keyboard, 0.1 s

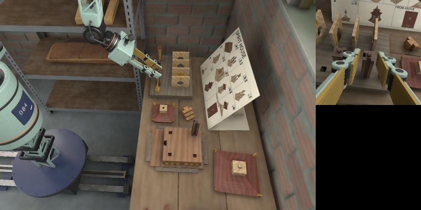R -24 811 801, 75 66 -5, -6 0 -100, 38. Camera 941, -2 81 59, 100 2 0

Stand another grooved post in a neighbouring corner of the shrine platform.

> x38
